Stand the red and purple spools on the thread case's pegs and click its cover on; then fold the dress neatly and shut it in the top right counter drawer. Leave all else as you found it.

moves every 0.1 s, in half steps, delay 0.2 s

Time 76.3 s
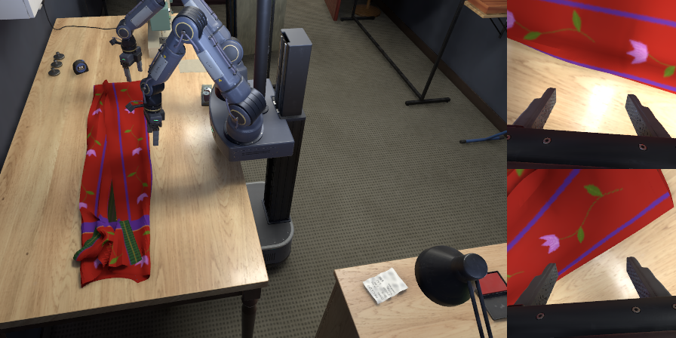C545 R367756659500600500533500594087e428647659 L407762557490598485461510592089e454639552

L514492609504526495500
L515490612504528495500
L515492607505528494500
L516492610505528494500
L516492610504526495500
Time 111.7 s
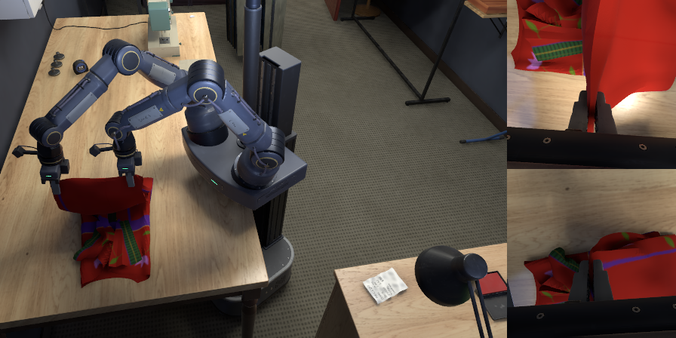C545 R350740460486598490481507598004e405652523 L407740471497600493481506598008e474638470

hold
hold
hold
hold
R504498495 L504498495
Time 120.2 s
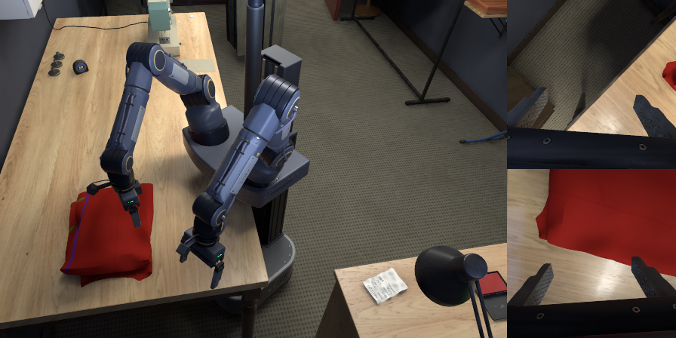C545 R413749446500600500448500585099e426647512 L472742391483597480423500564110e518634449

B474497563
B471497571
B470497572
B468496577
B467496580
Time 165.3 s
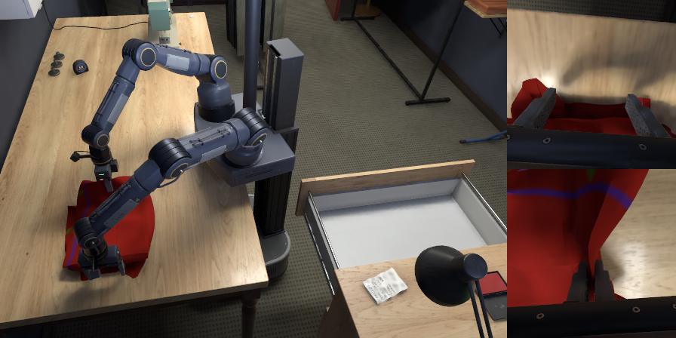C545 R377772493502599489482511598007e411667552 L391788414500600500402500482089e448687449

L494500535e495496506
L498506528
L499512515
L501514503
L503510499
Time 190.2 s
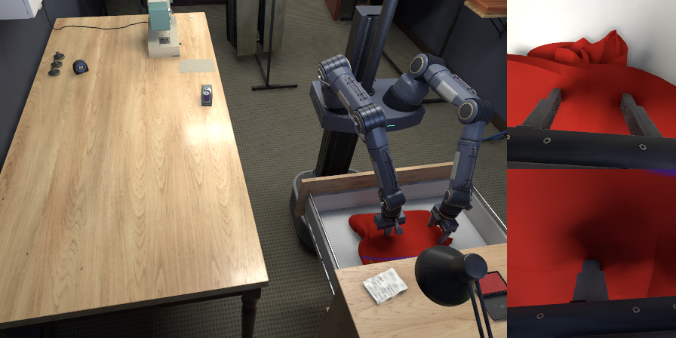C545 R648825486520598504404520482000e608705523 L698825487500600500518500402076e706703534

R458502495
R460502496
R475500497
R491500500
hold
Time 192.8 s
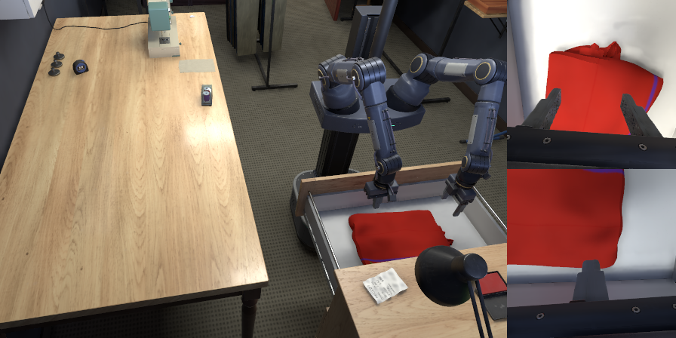C545 R629784492506600501402506482000e601664535 L701784494501600500518500402076e710667546

R546454584500500504500 L507454546
R545464591 L507464550
R546470593 L506470552
R545472591 L507470550
R537476576 L505476540
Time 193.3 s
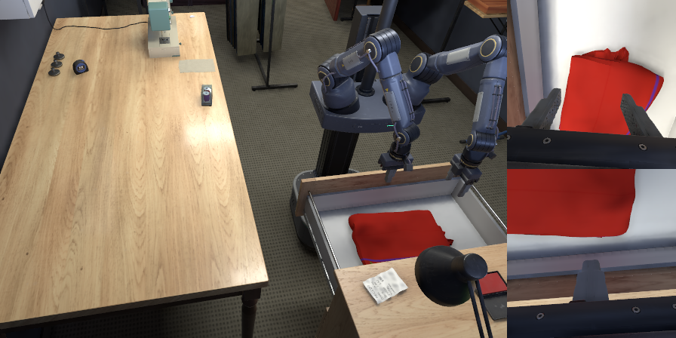C545 R641769513500600499402500482000e610648550 L703769505500600500518500402076e712653557

R528480558 L503482530
R512490530 L501490516
hold
R499500502
R499500502
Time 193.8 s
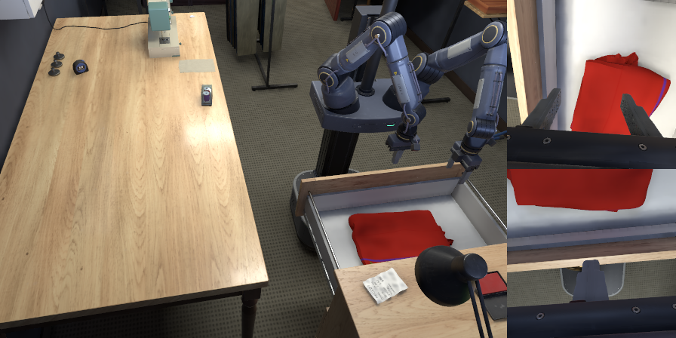C545 R650764531500600499402500482000e615641561 L704764514500600500518500402076e714646565

L498498504
hold
R499506515
R503518539502500501500
R507530563504500500500
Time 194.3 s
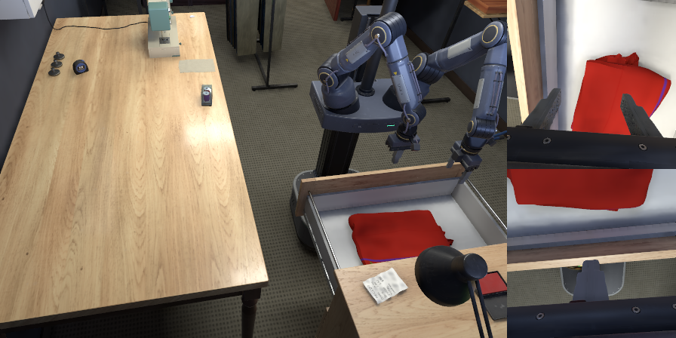C545 R650764531500600500402500482000e615641560 L704764514500600500518500402076e714646565

R510538580506500501500
R509544582
R508546571504500502500
R505546549
R502548528503500499500
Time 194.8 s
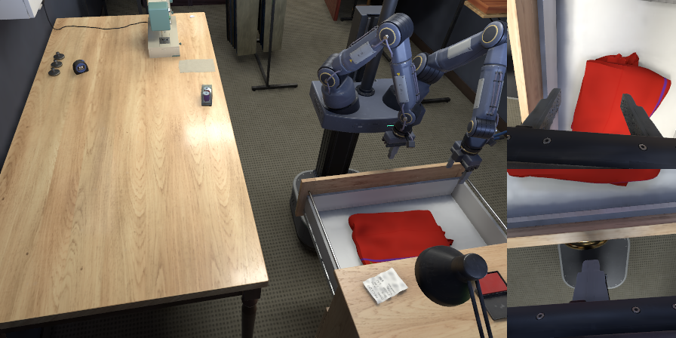C545 R652773547499600503402500482000e623643563 L704764514500600500518500402076e714646565

R500550513
R498550504
R498548499
R499544497
R499532497
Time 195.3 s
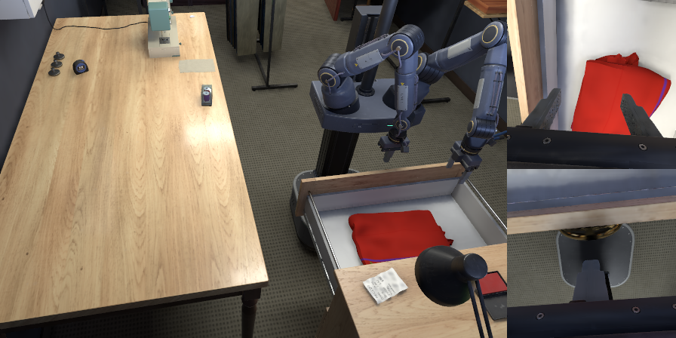C545 R653787554499600505402500482000e634653560 L704764514500600500518500402076e714646565

R500514496
R501502494
R500498491
R501498489498500499500
R501498489
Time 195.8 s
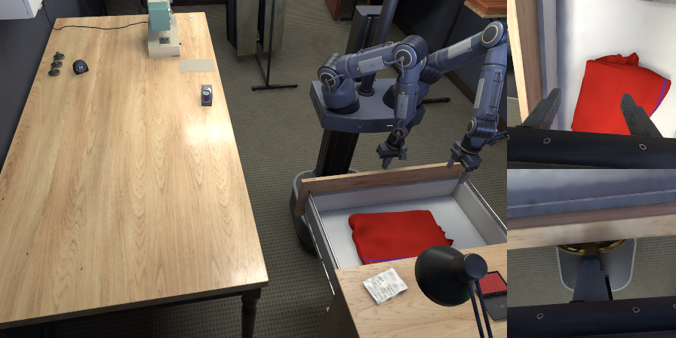C545 R653794553499600505402500482000e638659557 L704764514500600500518500402076e714646565

R501500489498500499500
R501500485496500500500
R503500475492500498500
R506500465492500498500
R507500452490500497500
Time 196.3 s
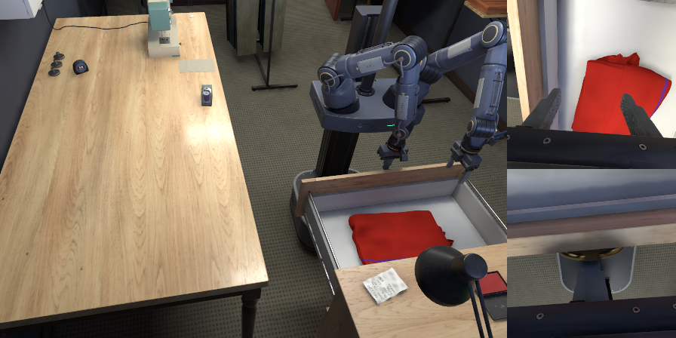C545 R654794550499600504402500482000e637659556 L704764515500600500518500402076e714646565

R509500444487500496500
R511500436484500497500
R512500430484500497500
R513500422482500496500
R514500416480500495500
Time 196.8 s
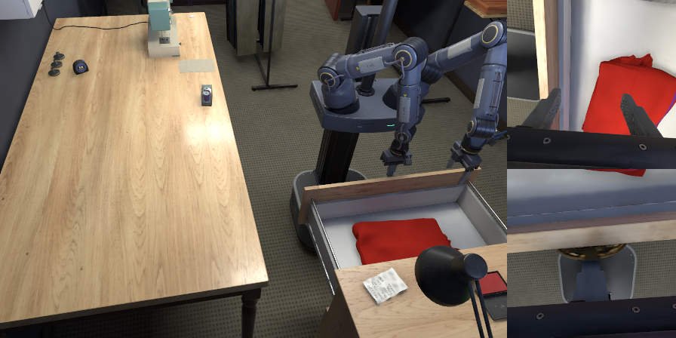C545 R656794539501600495402500482000e639660556 L704764514500600500518500402076e714646565

R515500409479500497500
R516500408478500496500
R517500404478500496500
R517500401478500496500
R517500400476500495500
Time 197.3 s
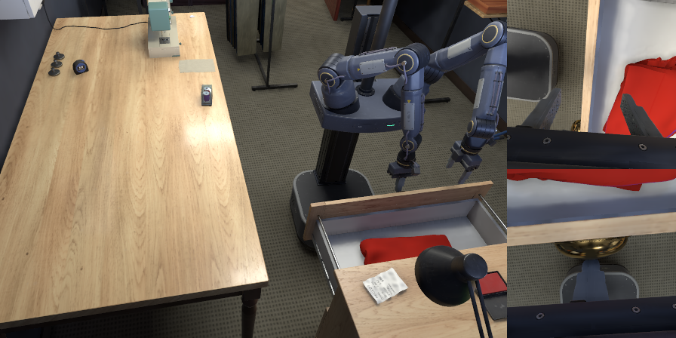C545 R660794517504598478402500481000e642665555 L704764514500600500518500402076e714646565

R517498400476500495500
R517498400478500496500
R516498403478500494500
R517498406478500494500
R515498409478500496500
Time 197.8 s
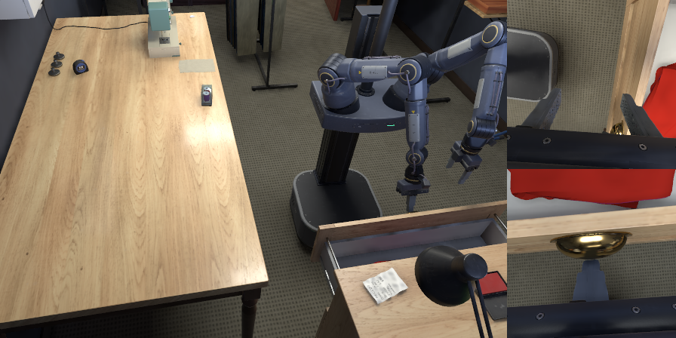C545 R665795490507591459402499482000e646674552 L704764514500600500518500402076e714646565

R514498411479500497500
R515498414480500495500
R513498418482500496500
R512498428486500498500
R512500435490500497500
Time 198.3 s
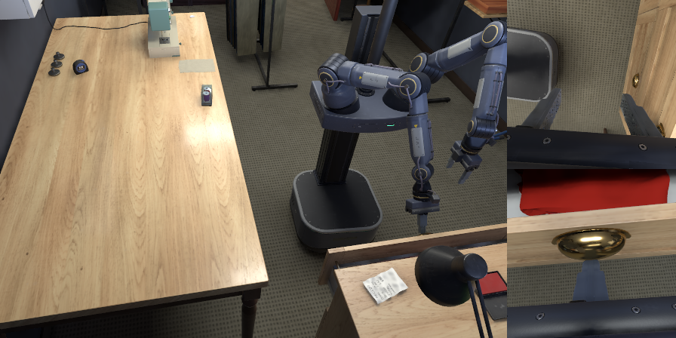C545 R670795465511581442402500482000e648688548 L704764514500600500518500402076e714646565

R510500443
R507498448
R506498456
R505498467
R502498477
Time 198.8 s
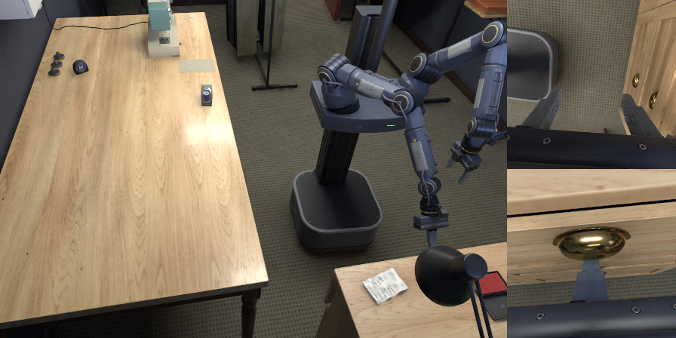C545 R673795448512577437402500482000e643700540 L704764514500600500518500402076e714646565

R501498489
hold
hold
hold
R494486526502500501540
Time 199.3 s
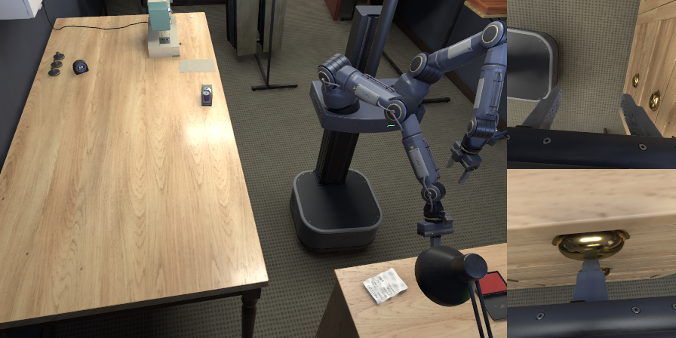C545 R674795442512577437402500482000e639705537 L704764514500600500518500402076e714646565

R488474552508500502540
R487462574513500502540
R482462583513500502540
R482460587514500502540
R481460586514500502540
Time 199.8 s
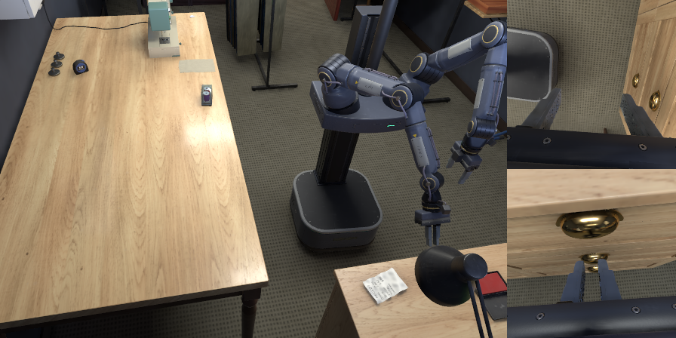C545 R672790453511581442402500482023e641692541 L704764514500600500518500402076e714646565

R484468570513500502535e484436519
R489476555510500503500e485454513
R492488530e492478507
Re497496501
hold
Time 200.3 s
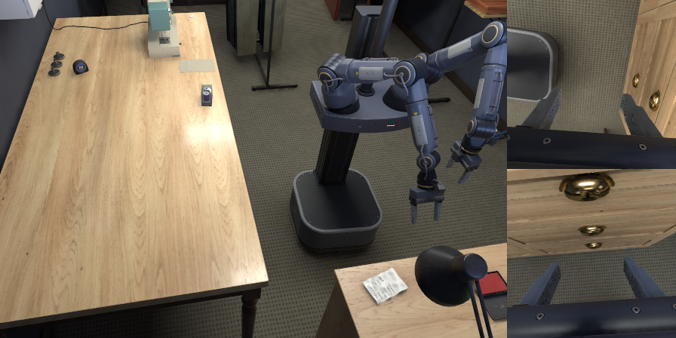C545 R668781471510586450402500481080e640673548 L704764514500600500518500402076e714646565

R498498504
R498498504
hold
hold
hold
hold
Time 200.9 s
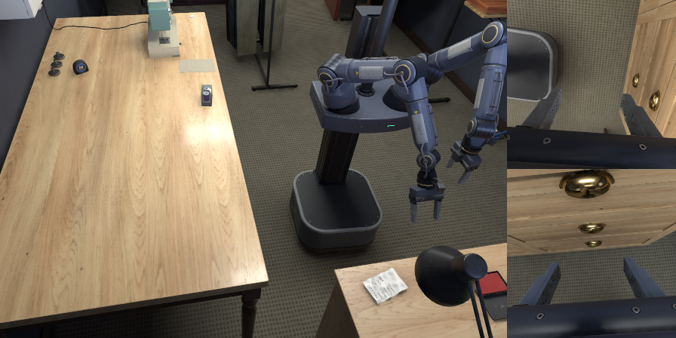C545 R668781472509586450402500481080e640672548 L704764514500600500518500402076e714646565

hold
hold
hold
hold
hold
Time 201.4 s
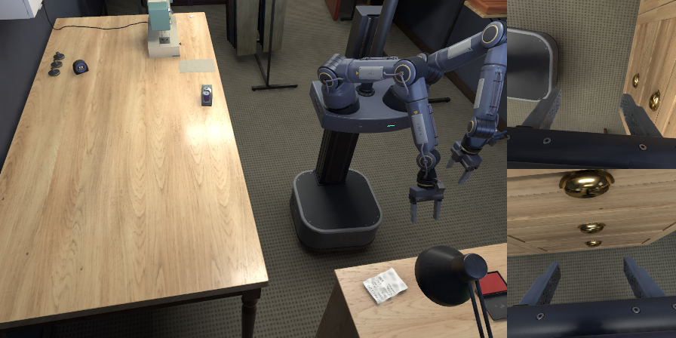C545 R668781472509586450402500481080e640672548 L704764514500600500518500402076e714646565

done
